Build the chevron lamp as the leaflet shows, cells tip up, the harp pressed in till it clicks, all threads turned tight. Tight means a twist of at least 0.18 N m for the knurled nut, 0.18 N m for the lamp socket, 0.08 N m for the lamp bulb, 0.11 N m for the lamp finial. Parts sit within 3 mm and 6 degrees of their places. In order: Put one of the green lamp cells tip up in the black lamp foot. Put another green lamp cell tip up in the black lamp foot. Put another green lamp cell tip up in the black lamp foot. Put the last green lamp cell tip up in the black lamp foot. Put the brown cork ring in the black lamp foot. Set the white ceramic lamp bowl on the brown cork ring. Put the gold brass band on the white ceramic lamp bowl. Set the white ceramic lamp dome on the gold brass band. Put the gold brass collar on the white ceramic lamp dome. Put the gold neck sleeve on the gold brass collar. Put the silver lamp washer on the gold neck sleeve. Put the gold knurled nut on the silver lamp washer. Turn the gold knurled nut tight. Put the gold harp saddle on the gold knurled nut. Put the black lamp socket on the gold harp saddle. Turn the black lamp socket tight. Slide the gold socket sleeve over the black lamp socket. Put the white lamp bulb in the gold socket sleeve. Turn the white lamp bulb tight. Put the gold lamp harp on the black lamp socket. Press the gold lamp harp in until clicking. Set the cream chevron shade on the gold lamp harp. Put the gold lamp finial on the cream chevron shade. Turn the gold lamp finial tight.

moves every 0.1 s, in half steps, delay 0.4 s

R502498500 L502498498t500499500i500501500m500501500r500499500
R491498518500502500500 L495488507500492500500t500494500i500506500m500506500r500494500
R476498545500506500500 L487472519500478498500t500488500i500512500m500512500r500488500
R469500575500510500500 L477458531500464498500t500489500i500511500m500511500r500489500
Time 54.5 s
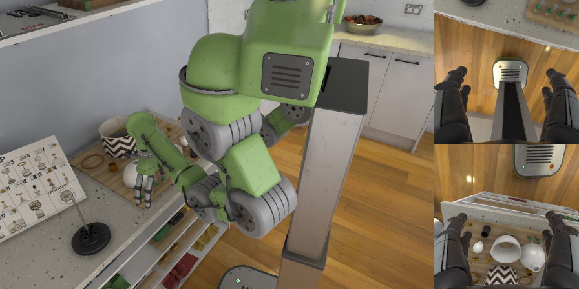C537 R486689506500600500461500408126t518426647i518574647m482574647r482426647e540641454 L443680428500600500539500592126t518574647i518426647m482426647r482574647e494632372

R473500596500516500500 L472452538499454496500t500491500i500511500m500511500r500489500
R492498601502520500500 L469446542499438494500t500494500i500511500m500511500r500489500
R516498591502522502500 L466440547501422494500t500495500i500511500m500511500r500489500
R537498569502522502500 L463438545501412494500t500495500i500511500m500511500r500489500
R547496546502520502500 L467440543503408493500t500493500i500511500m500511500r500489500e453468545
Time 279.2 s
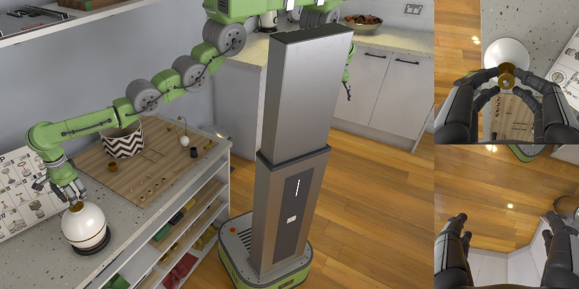C537 R655698614500600500406500534126t518426647i518574647m482574647r482426647e606653558 L374684422500600500404500530022t518519647i518481647m482481646r482519646e439613462

L502498500500382500500
L502498500500384500500
L502498500500384500500
L504498501500384500500
L504498501500382500500
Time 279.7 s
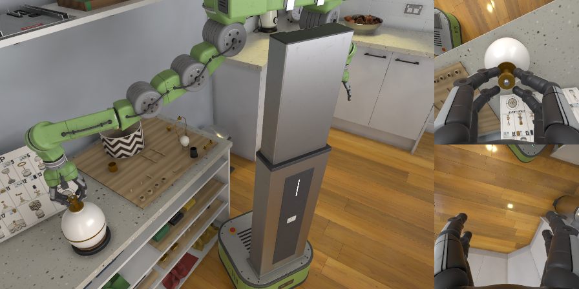C537 R655698614500600500406500534126t518426647i518574647m482574647r482426647e606653558 L373684422500600500428500431022t518519647i518481647m482481646r482519646e439615462

L502498502500382500500
L502498500500384500500
L502498500500384500500
L502496500500384500500
L502498502500384500500
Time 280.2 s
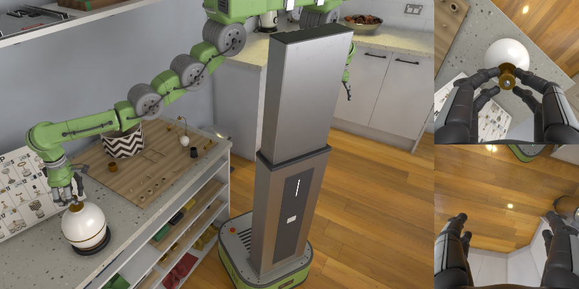C537 R655698614500600500406500534126t518426647i518574647m482574647r482426647e606653558 L374684422500600500525500403022t518519647i518481647m482481646r482519646e439617462

L502498502500382500500
L502498502500382500500
L502498500500382500500
L502498500500384500500
L502498500500384500500
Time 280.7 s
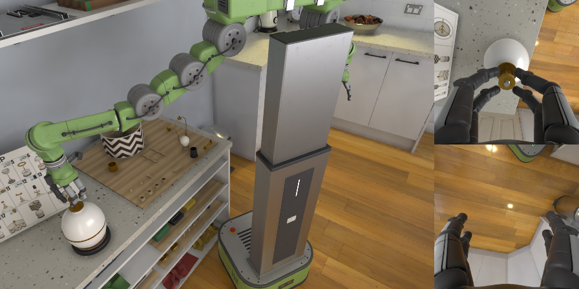C537 R655698614500600500406500534126t518426647i518574647m482574647r482426647e606653558 L374684422500600500597500475022t518519647i518481647m482481646r482519646e439617462

L502498500500400500500t500495500i500505500m500505500r500495500
L502498500500430502500
L502498502500462502500t500495500i500505500m500505500
L502498502500484500500t500495500i500505500m500505500r500495500
Lt500495500i500505500m500505500r500495500
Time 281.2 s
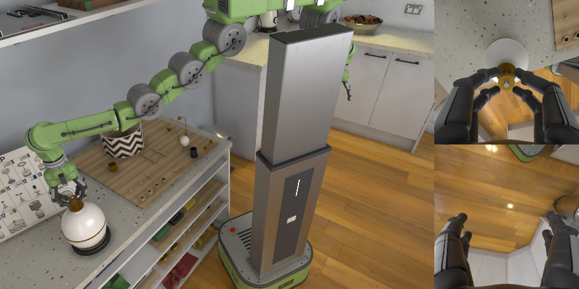C537 R655698614500600500406500534126t518426647i518574647m482574647r482426647e606653558 L373684422501600500572499569020t518518647i518482647m482482646r482518646e439616462

Lt500495500i500505500m500505500r500495500
Lt500495500i500506500m500501500r500500499
L502500502500526500500t500499500i500503499m500503499r500497499
L502500502500572500500t500496497i500507496m500508496r500491496
L502500500500608500500t500495497i500508496m500511496r500488496
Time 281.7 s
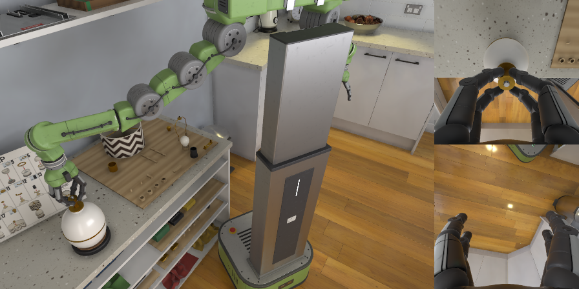C537 R655698614500600500406500534126t518426647i518574647m482574647r482426647e606653558 L373684422500600500559500581004t518510647i518489647m482489647r482512647e439617462

L502498500500620502500i500508497m500509497r500490497
L502496502500620502500t500495498i500508497m500508497r500492497
L502496502500620500500i500509496r500491496
L502498502500620500500m500508496
L502498502500622500500
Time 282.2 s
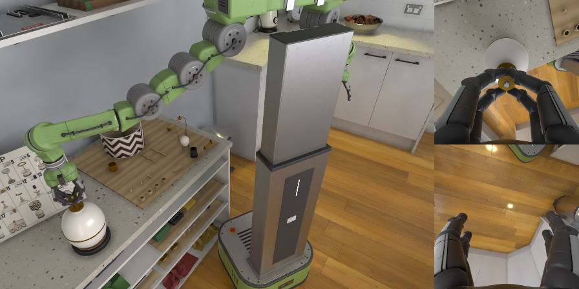C537 R655698614500600500406500534126t518426647i518574647m482574647r482426647e606653558 L373684422500600500596500527000t519507645i518493646m482493646r482508646e439617462

L502498502500622500500m500508497
L502496502500620500500
L502496502500620502500
L502498502500620502500
L502498500498620500500
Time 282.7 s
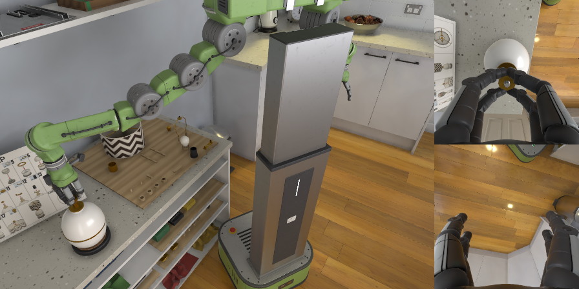C537 R655698614500600500406500534126t518426647i518574647m482574647r482426647e606653558 L373684422500600500569500427000t519506645i518494645m482494645r482508645e439616462

L502496500498620500500
L502496500500622500500e502498500
L502498500500622500500
L502498500500620500500
L500496502500620500500
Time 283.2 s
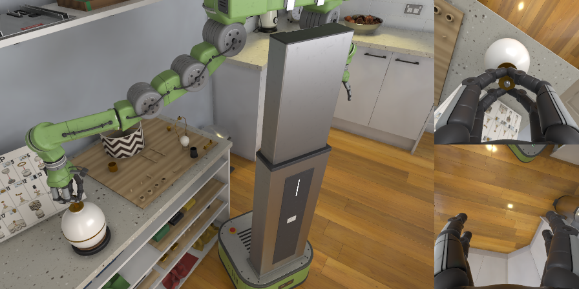C537 R655698614500600500406500534126t518426647i518574647m482574647r482426647e606653558 L374684422500600500467500405000t519506645i518494645m482494646r482508646e439615462

L500496502500620500500
L500498502500620502500
L500498502500622502500
L502496502500622502500e502500502
L502496502500620500500
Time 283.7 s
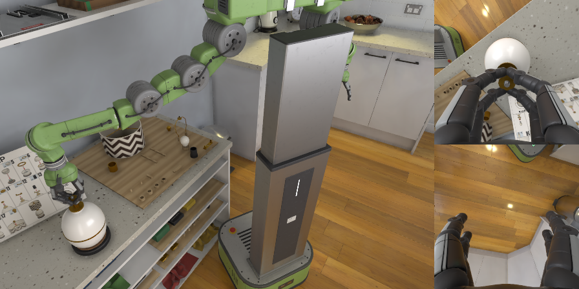C537 R655698614500600500406500534126t518426647i518574647m482574647r482426647e606653558 L374684422501600500401501485000t519506645i518493646m482494646r482508645e439613462

L500498502500620500500
L500498502500620500500
L502496502500620502500
L502496502500602502500t499498499i500506497m500506497r500494497
L502498502500572500500t499504500i500499499m500498499r500500499
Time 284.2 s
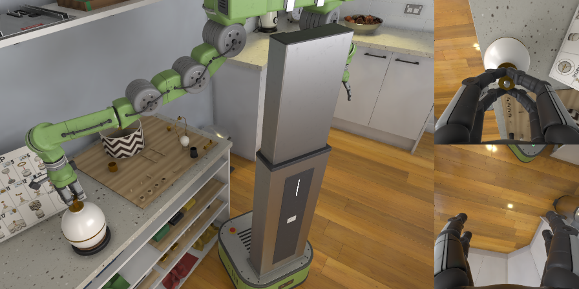C537 R655698614500600500406500534126t518426647i518574647m482574647r482426647e606653558 L374684422500600500442500581000t519505645i518493646m482494646r482508645e439611461

L503496504500540500500t499511502i500491501m500491501r500508501
L503496504500516500500t499512501i500489501m500488501r500510501
Lt500511501i500489501m500488501r500511501
Lt500504501m500491501r500506501
L502500500t500501500i500498500m500497500r500502500
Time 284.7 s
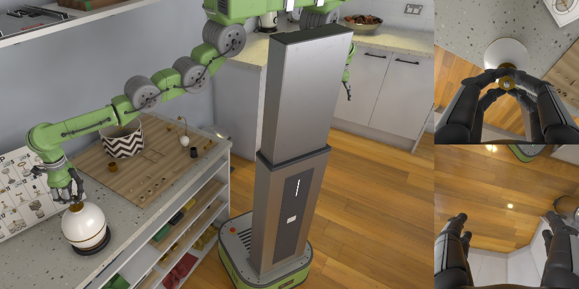C537 R655698614500600500406500534126t518426647i518574647m482574647r482426647e606653558 L374684422500600500515500599003t519510646i518491646m482491645r482509645e439609462

L502500500500490500500m500501500
L502498500500474500500
L502498500500446500500
L502498500500412500500
L502498502500392500500
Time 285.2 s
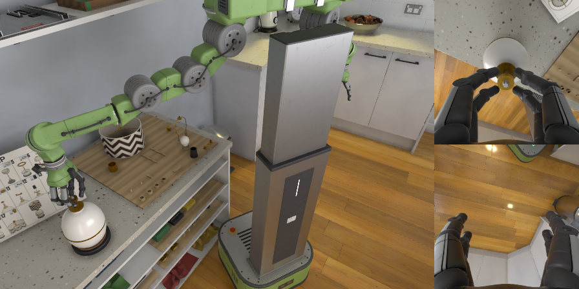C537 R655698614500600500406500534126t518426647i518574647m482574647r482426647e606653558 L373684422500600500514500599022t518519647i518481646m482480647r482519646e438609462

L502498502500384500500
L502498500498384500500
L502498500498384500500
L504500501500382500500
L502498502500382500500
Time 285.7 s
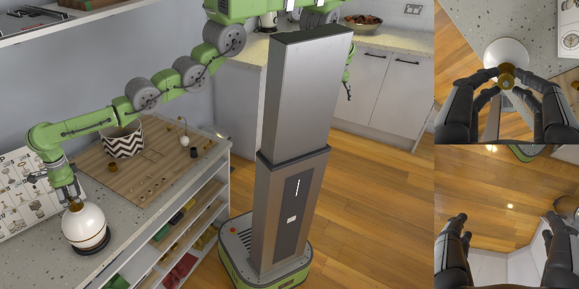C537 R655698614500600500406500534126t518426647i518574647m482574647r482426647e606653558 L373684422500600501441500581022t518519646i518481646m482482646r482519646e439612462

L502498500500384500500
L502498500500384500500
L504498499500382500500
L502496500500382500500
L502498502500382500500
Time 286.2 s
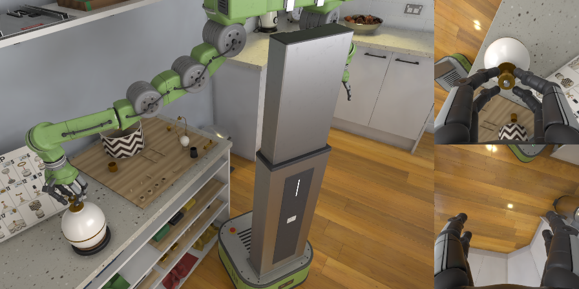C537 R655698614500600500406500534126t518426647i518574647m482574647r482426647e606653558 L373684422500600500401500488022t518519646i518481646m482482646r482519646e439615462

L502498502500384500500
L502498502500384500500
L502498502500384500500
L502498500500382500500
L502498500500382500500
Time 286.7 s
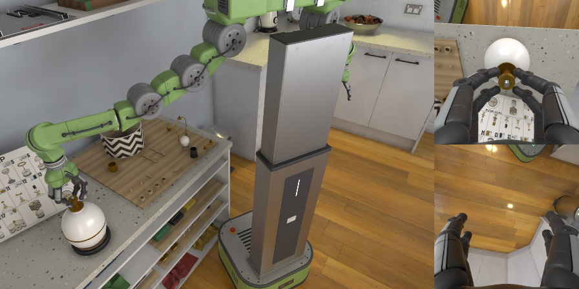C537 R655698614500600500406500534126t518426647i518574647m482574647r482426647e606653558 L374684422500600500463500407022t518519646i518481646m482482646r482519646e439616462

L502498500500384500500
L502498502500384500500
L502498502500382500500
L502498502500382500500
L502498502500384500500
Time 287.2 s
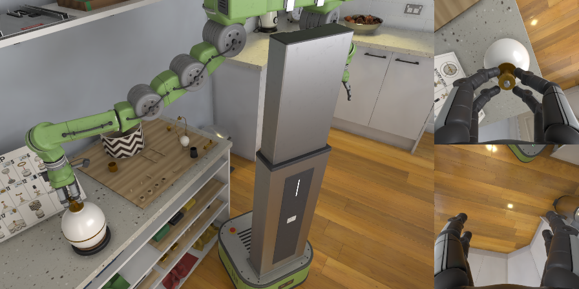C537 R655698614500600500406500534126t518426647i518574647m482574647r482426647e606653558 L373684422500600500563500422022t518519646i518481646m482482646r482519646e439617462

L502498500500384500500
L502496500500382500500
L504498499500382500500
L502498500500400500500t500495500i500505500m500505500r500496500
L502498500498430502500
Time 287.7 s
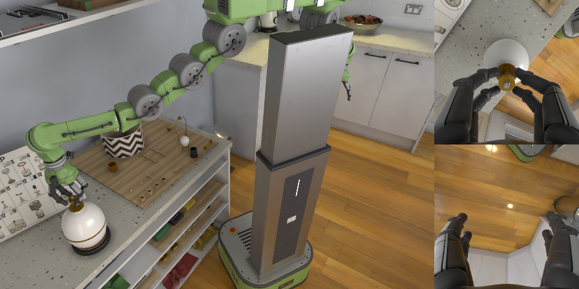C537 R655698614500600500406500534126t518426647i518574647m482574647r482426647e606653558 L373684422500600500599500517022t518519646i518481646m482482646r482519646e439617462

L502498502498462502500t500495500i500505500m500505500r500496500
L504500501500484500500t500495500i500505500m500505500r500496500
L502496500t500496500i500505500m500505500r500496500
Lt500495500i500505500m500505500r500496500
Lt500495500i500499500m500501500r500496500
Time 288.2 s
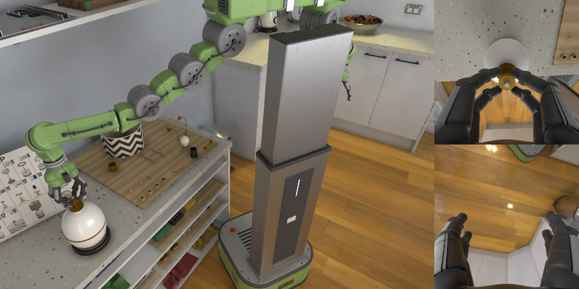C537 R655698614500600500406500534126t518426647i518574647m482574647r482426647e606653558 L374684422500600500560500580012t518514646i518485646m482486647r482515646e440619462

L502498502500528500500t500499500i500502499m500502499r500499500
L502498502500574500500t500497498i500507497m500507497r500495498
L502498500500606500500t500495497i500513495m500512495r500490496
L500498500500618500500t500494498m500511496r500490496
L502498502500620500500t500495498
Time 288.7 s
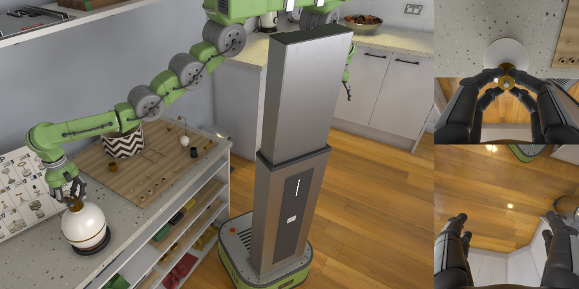C537 R655698614500600500406500534126t518426647i518574647m482574647r482426647e606653558 L374684422500600500564500577005t518508647i518488647m482489647r482512647e439618462

L502496502500620500500
L502496502500622500500i500509497
L502496502500622500500
L502498502500620500500
L502498502500620500500
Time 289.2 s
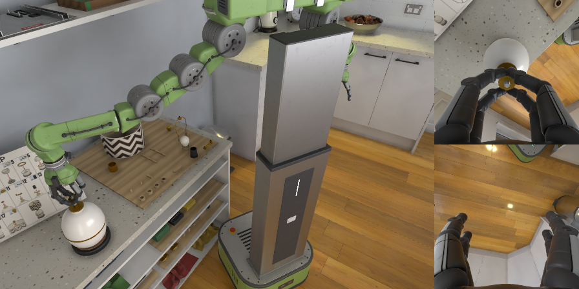C537 R655698614500600500406500534126t518426647i518574647m482574647r482426647e606653558 L373684422500600500599500485000t519506646i518492645m482494646r482508645e439617462

L502496502500620500500
L502498502500620500500
L502498502500620500500
L502496502500622502500
L502498500500622502500
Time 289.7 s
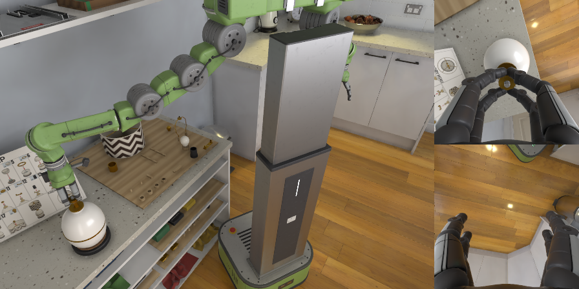C537 R655698614500600500406500534126t518426647i518574647m482574647r482426647e606653558 L373684422500600500532500405000t519507646i518493646m482494646r482508645e439616462

L502498500500620500500
L502498500500620500500
L500496502500620500500
L500496502500620502500
L500498502500622502500
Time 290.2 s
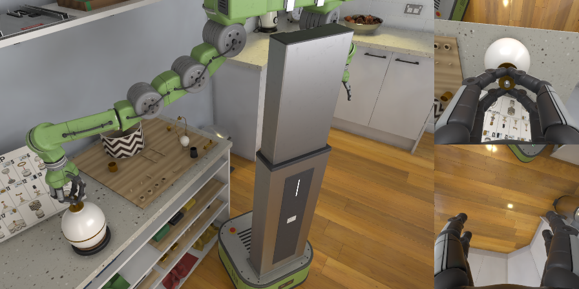C537 R655698614500600500406500534126t518426647i518574647m482574647r482426647e606653558 L374685422500600500431500428000t519506646i518493646m482495646r482508645e439615462

L502498502500622502500
L500496502500620500500
L500498502500620500500
L500498502500620500500
L502498502500620502500
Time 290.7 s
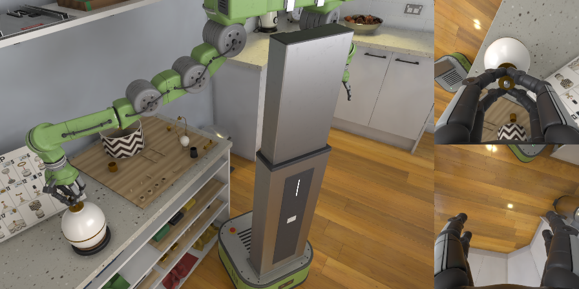C537 R655698614500600500406500534126t518426647i518574647m482574647r482426647e606653558 L374685422500600500404500529000t519506646i518493646m482495646r482508645e439612462

L500498502500622502500
L500498502500604500500t499496499i500507497m500506497r500494498
L501496504500572500500t499503500i500500499m500499499r500501500
L501496504500538500500t499510501i500492500m500490501r500508501
L502498502500516500500t499512501i500490501m500488501r500510501
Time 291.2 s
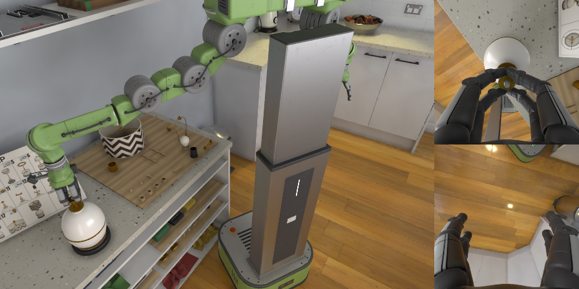C537 R655698614500600500406500534126t518426647i518574647m482574647r482426647e606653558 L374685422500600500481500598000t519506646i518493646m482494646r482508645e439608461

Lt500511501i500489501m500488501r500511501
Lt500504500i500493500m500490500r500505500
Li500498500m500497500r500502500
Lt500499500
Lm500502500
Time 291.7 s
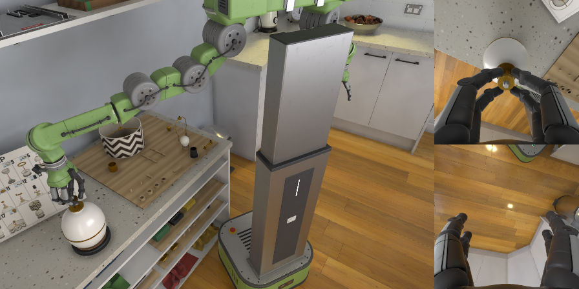C537 R655698614500600500406500534126t518426647i518574647m482574647r482426647e606653558 L373684422500600500517500599019t518518647i518483647m482484647r482517646e438607461

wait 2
L504498501500482500500e504516501
L504498499500460500500
L502498500500428500500
L500496500500400500500
L502498502500386500500
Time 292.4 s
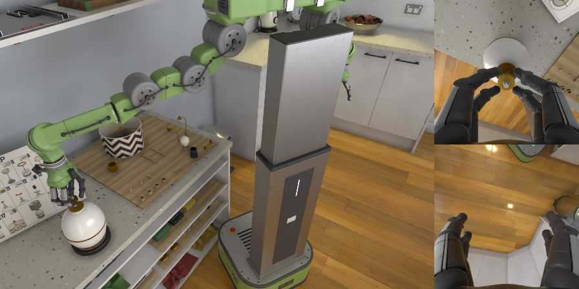C537 R655698614500600500406500534126t518426647i518574647m482574647r482426647e606654558 L374685422500600500515500599021t518518647i518481647m482481646r482519646e438608461

L502498502500384500500
L504498501500384500500
L504498499500384500500
L502498500500384500500
L500498500500384500500
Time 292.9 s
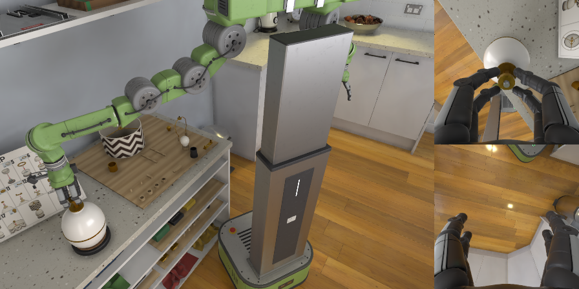C537 R655698614500600500406500534126t518426647i518574647m482574647r482426647e606654558 L374684422500600500441500581021t518518647i518481647m482481646r482519646e439612462

L502498502500384500500
L502500502500384500500
L502500500500384500500
L502496500500382500500
L504498501500382500500
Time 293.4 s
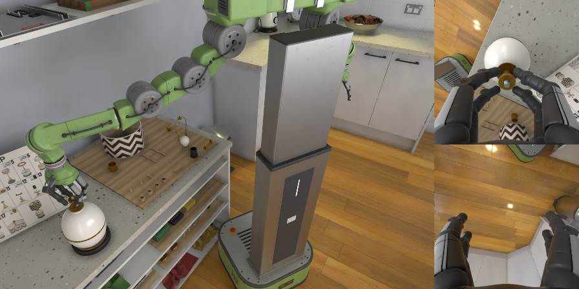C537 R655698614500600500406500534126t518426647i518574647m482574647r482426647e606654558 L374684422500600500401500488021t518518647i518481647m482481646r482519646e439615462

L502498502500384500500
L502498502500384500500
L502498500500384500500
L502498500500384500500
L502498500502384500500
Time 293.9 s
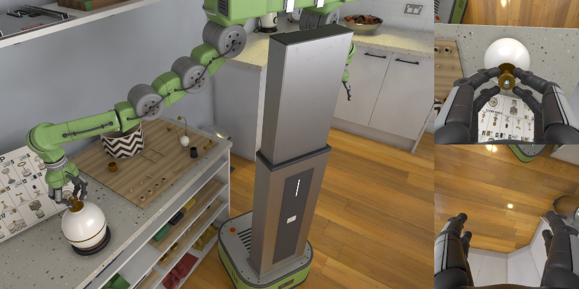C537 R655698614500600500406500534126t518426647i518574647m482574647r482426647e606654558 L374685422499600500462500408021t518518647i518481647m482481646r482519646e440618462

L502498502502384500500
L502498502500382500500
L502496500500384500500
L502498500500384500500
L502498500500384500500
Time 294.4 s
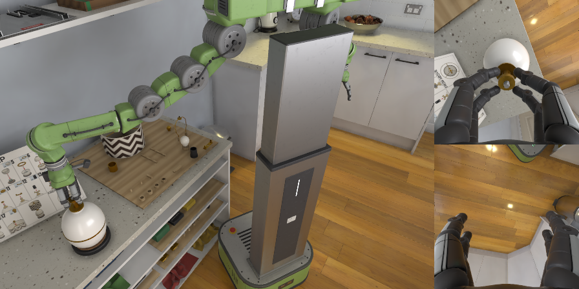C537 R655698614500600500406500534126t518426647i518574647m482574647r482426647e606654558 L374685422500600500561500421021t518518647i518481647m482481646r482519646e440618462

L502498502500384500500
L504498501500384500500
L502498500500388500500t500497500i500503500m500502500r500498500
L502498500500414500500t500495500i500505500m500504500r500496500
L502498500500446500500t500495500i500505500m500504500r500495500
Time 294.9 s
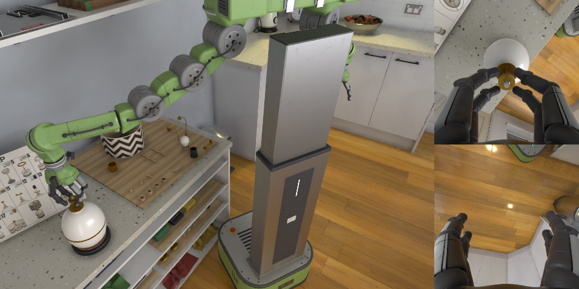C537 R655698614500600500406500534126t518426647i518574647m482574647r482426647e606654558 L374685422500600500599500515021t518518647i518481647m482481646r482519646e439619462

L502498502500474500500t500495500i500505500m500504500r500495500
Lt500495500i500505500m500504500r500495500
Lt500495500i500505500m500504500r500495500
Lt500495500i500501500m500505500r500495500
L504498499500508500500t500495500m500505500r500500499
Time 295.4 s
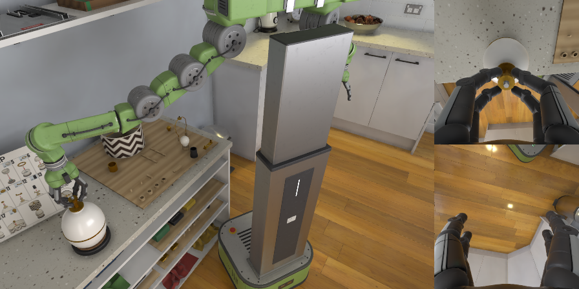C537 R655698614500600500406500534126t518426647i518574647m482574647r482426647e606654558 L374685422500600500562500579011t518513647i518486647m482485646r482515646e439618462

L504498499500546500500t500498499i500505498m500503499r500496499
L502500500500586502500t500496497i500512495m500507496r500491496
L502500500500608502500t500493497i500514495m500509496r500489496
L502498500500612500500t500494497m500509496r500490496
L502496502498614500500m500508497
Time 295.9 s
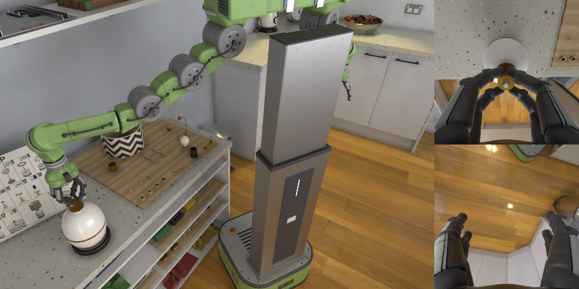C537 R655698614500600500406500534126t518426647i518574647m482574647r482426647e606654558 L374684422500600500565500576004t519507647i518487647m482489647r482512647e439618462

L502496502500614500500
L502496502500614500500
L502496502500612500500
L502496502500612500500
L502496502500614500500
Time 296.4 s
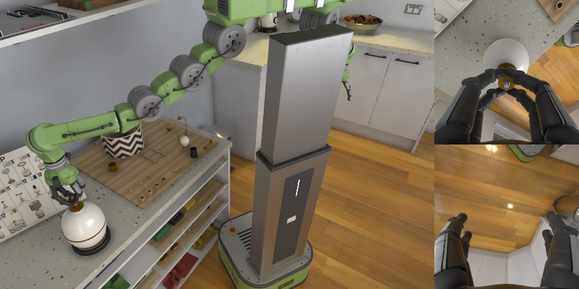C537 R655698614500600500406500534126t518426647i518574647m482574647r482426647e606654558 L374685422500600500599500489000t519504645i518493646m482493645r482507645e440618462

L502496502500614500500
L504496501500614502500
L504496501500614502500
L502496502500612500500
L502496502498612500500
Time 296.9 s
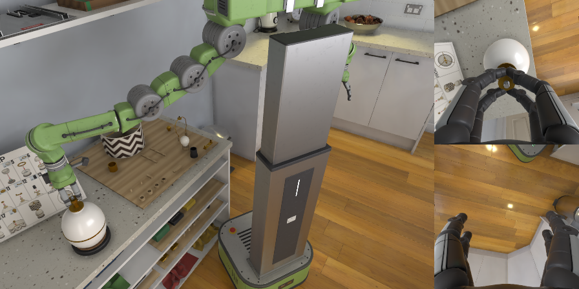C537 R655698614500600500406500534126t518426647i518574647m482574647r482426647e606654558 L374685422500600500542500409000t519505645i518493646m482493645r482507645e439617462

L502496502498612500500
L502496502500614500500
L502496502500614500500
L502496502500614502500e502498500
L502496502500612500500
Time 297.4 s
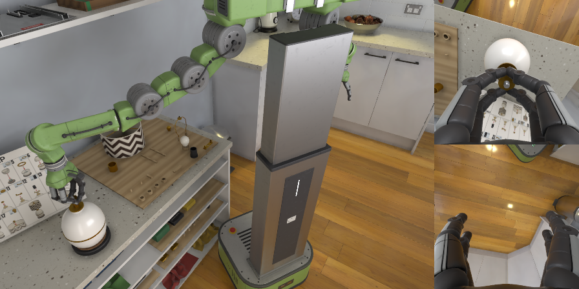C537 R655698614500600500406500534126t518426647i518574647m482574647r482426647e606654558 L374685422500600500444500417000t519505645i518493646m482493645r482508646e440616462

L502496502500612500500
L502496502500608500500t499495498m500506497
L502496502500584502500t499500499i500504498m500502499r500496498
L502496502500554502500t499508501i500495500m500494501r500505500
L502496502500526500500t499513501i500489500m500489501r500510501
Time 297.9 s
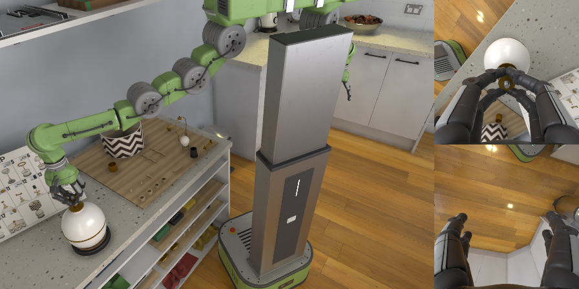C537 R655698614500600500406500534126t518426647i518574647m482574647r482426647e606654558 L374685422500600500400500504000t519505645i518493646m482493645r482508646e439614462

Lt499513501i500489500m500489501r500511501
Li500490501m500490501
Lt500502500i500496500m500496500
L504500499500498500500i500499500m500499500r500501500
L504498499500482500500i500501500m500501500
